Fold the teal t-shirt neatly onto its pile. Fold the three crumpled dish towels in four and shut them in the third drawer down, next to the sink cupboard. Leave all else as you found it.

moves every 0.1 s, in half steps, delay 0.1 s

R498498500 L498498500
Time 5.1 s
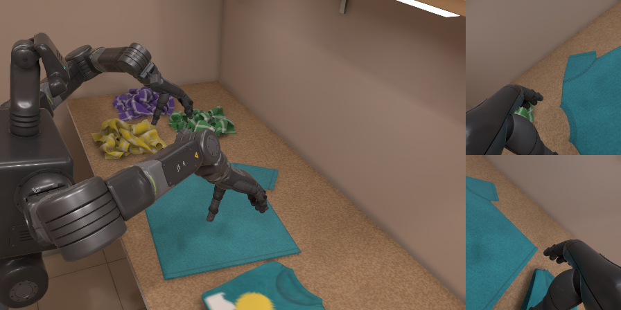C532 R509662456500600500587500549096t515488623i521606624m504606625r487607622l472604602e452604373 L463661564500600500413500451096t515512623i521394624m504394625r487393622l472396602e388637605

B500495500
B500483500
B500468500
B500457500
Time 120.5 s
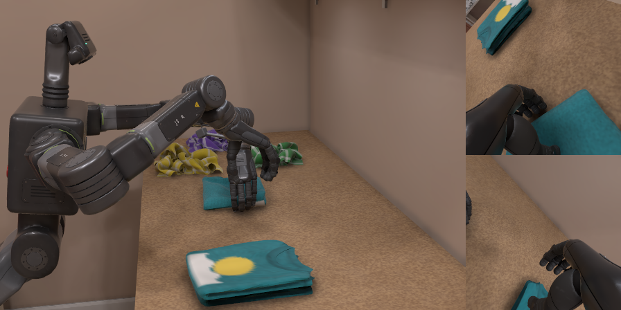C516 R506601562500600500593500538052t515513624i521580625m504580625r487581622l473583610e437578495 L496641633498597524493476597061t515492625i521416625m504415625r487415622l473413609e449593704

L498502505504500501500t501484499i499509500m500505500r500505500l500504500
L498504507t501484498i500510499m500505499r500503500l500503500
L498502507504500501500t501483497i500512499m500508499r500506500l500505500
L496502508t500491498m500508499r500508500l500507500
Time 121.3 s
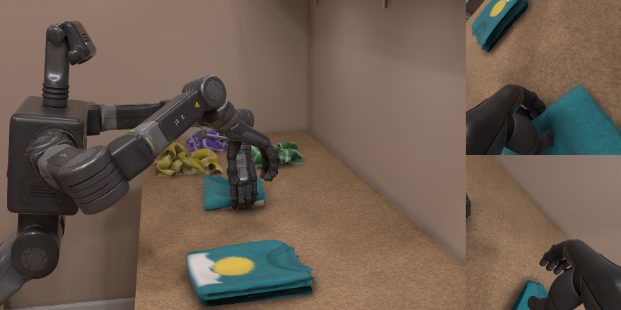C516 R506601562500600500593500538052t515513624i521580625m504580625r487581622l473583610e437578495 L496642635498596528493472596025t516470622i521432624m504428624r487431622l473428609e449593704

L498500505t500494499i500505499m500504500r500503500l500503500
L498500505502500499500t500491498i500506499m500504500
L498500505504500499500t501487496i500508498m500505499r500503500l500502500
L498500505504500501500t501488496i500508498m500505499r500503500l500503500
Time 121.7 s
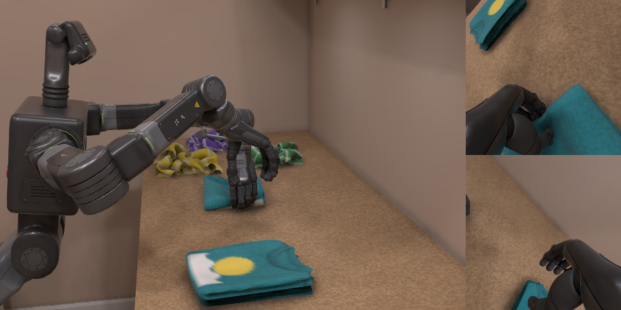C516 R506601562500600500593500538052t515513624i521580625m504580625r487581622l473583610e437578495 L496642635498596529493471595018t516467622i521435624m504433624r487435622l473433609e449593703

L498500505t501490497i500507498m500504499r500503500l500503500
L498500505502500499500t501491498i500506499m500503500l500503500
L498500507504500499500i499506499m500503500r500502500
L498500507t501490497i499507499m500504500r500503500l500502500
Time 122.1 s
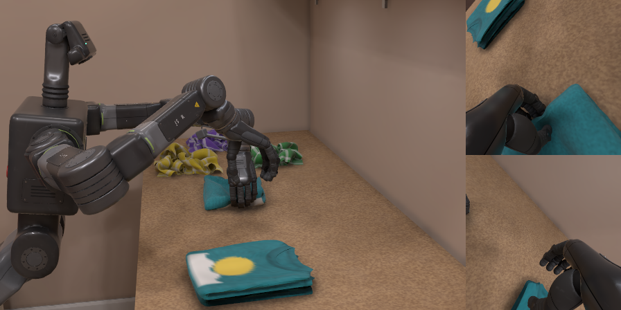C516 R506601562500600500593500538052t515513624i521580625m504580625r487581622l473583610e437578495 L496642636498595532494468595008t516461621i521439623m504437624r487438622l473436609e449592703

L498502507503500501500i499508498m500504499r500503500l500503500
L498502507503500501500t501489496i500508498m500505499r500503499
Li500508498r501503499l500502500
L498502505t502488496
